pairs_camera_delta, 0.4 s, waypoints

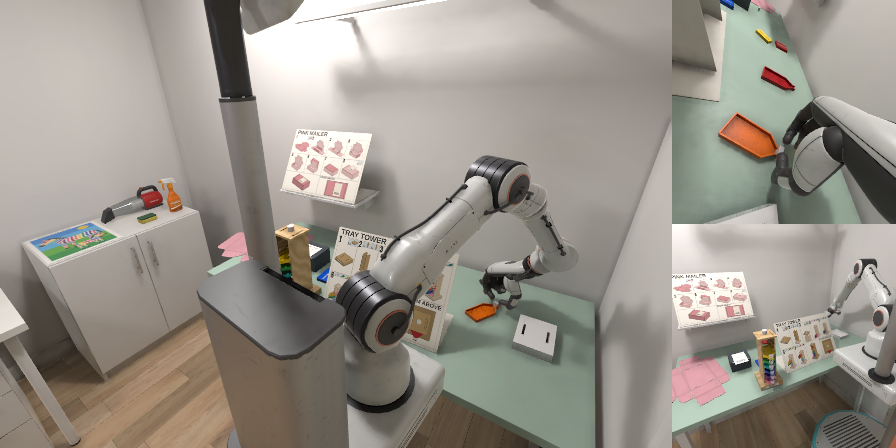R 558 271 1103, 5 91 42, -39 -37 85, 7, tips 24 46 155, 25 87 157, 9 62 104, -14 58 92, -31 55 83. Base. Camera 1561, -5 -91 -42

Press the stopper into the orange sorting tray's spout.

position x=+1 y=-1 z=-2 rotation rx=-0.1 ry=-0.8 rz=-0.2 grip=-7 thumb thumb_x=+0 thumb_y=+5 thumb_z=+0 index index_x=+1 index_y=-8 index_z=+0 middle middle_x=+0 middle_y=+0 middle_z=+2 ring ring_x=+0 ring_y=+0 ring_z=+2 little little_x=+1 little_y=+0 little_z=+1
